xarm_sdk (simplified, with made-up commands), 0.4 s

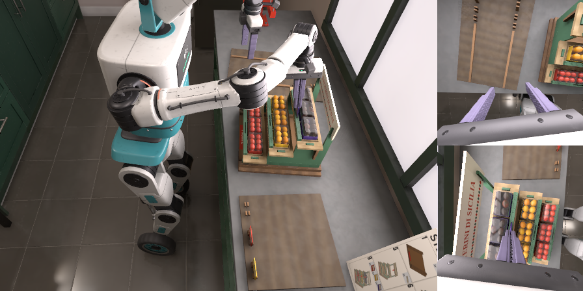R 530 53 1036, 15 -9 -98, -99 -8 -14, 3. L 330 350 1029, 0 0 -100, 34 -94 0, 86. Base. Camera 331 -782 1816, -5 61 -79, 99 13 4
right.set_servo_cartesian([529.6, 52.9, 1035.7, -171.8, -5.9, -86.1])
right.set_gripper_position(18)
left.set_servo_cartesian([330.0, 349.8, 1029.1, -179.7, -0.1, 19.9])
left.set_gripper_position(572)
base.move(0.0, 0.0, 0.0)

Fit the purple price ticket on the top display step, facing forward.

right.set_servo_cartesian([529.0, 54.0, 1032.1, -171.7, -4.6, -86.0])
right.set_gripper_position(32)
left.set_servo_cartesian([330.2, 349.6, 1029.1, -179.7, -0.1, 19.9])
base.move(0.0, 0.1, 0.0)
